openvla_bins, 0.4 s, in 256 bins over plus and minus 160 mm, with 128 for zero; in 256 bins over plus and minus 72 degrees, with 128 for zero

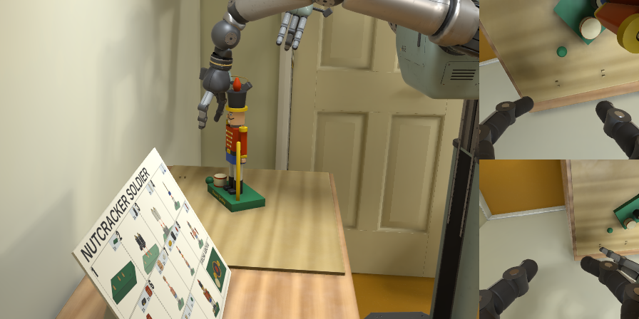R 144 -341 1646, -25 90 35, -15 32 -94, 44, tips 0 -32 145, 23 103 129, 0 30 146, -23 102 130. L -79 -112 1539, -18 90 39, -43 28 -86, 65, tips 0 48 145, 23 -102 129, 0 -34 146, -23 -102 129. Base. Camera 590, 2 -95 -32

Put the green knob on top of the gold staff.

128 128 128 128 128 128 89 128 128 128 128 128 128 128 128 128 128 128 128 126 190 149 128 128 128 92 128 120 128 128 128 128 128 129 128 128 128 128 128 128 128
